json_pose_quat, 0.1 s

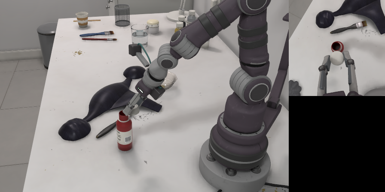R 240 97 154, 50 -2 -86, -3 -100 0, 29. Camera -153 594 594, 49 -68 -54, -81 -59 0
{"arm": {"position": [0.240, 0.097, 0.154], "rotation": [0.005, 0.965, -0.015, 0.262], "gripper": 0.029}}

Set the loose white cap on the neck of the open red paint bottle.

{"arm": {"position": [0.246, 0.096, 0.154], "gripper": 0.000}}
